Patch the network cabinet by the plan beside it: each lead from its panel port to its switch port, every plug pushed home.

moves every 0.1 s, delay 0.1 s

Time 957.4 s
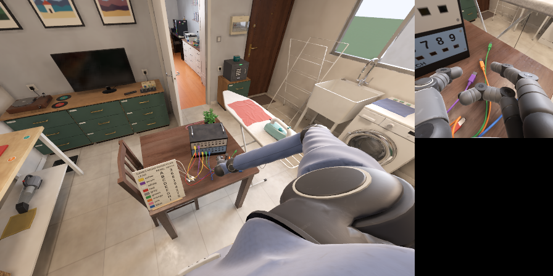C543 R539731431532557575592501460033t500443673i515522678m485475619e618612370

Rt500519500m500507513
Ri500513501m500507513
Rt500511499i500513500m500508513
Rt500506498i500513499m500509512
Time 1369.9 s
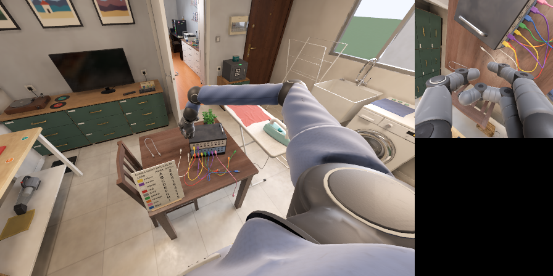C543 R456673437478590538562543434000t500480669i515516679m485475619e578576400

R469542510519494481500
R469542510518495480500
R469543511517495481500
R474547515515496482500
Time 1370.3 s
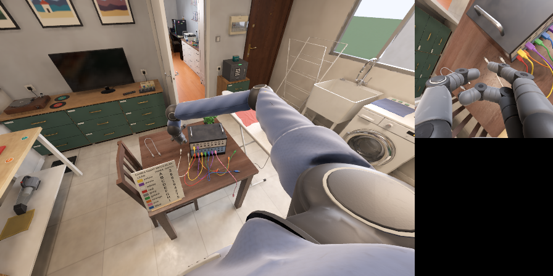C543 R444691443496581558578539451000t500480669i515516679m485475619e546585402

R480552520513497483500e430527490
R486554525510498485500
R491554527508498488500
R496553527506498492500
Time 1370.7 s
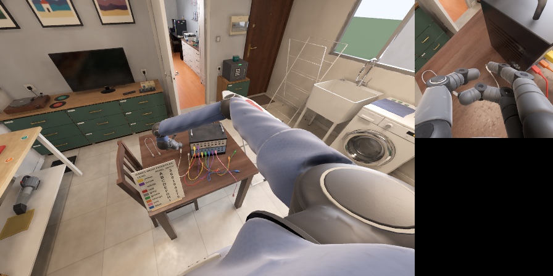C543 R437712453511570570588526460000t500480669i515516679m485475619e521596397

R499548525504499495500
R503541520
R504532515
R504520508
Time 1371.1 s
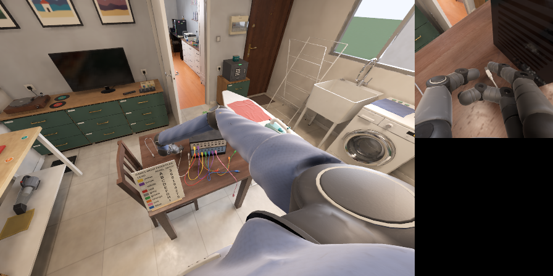C543 R437732463516566573590522461000t500480669i515516679m485475619e512604392

R502507503
R501500500
hold
hold
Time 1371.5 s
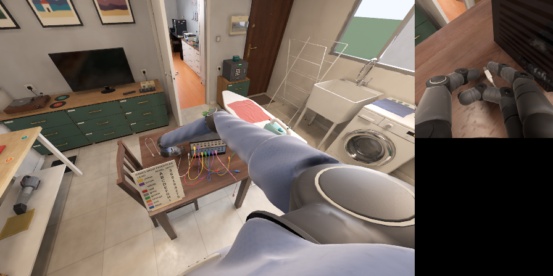C543 R437736465515566574590523462000t500480669i515516679m485475619e512605392

hold
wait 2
R501498498
hold
hold
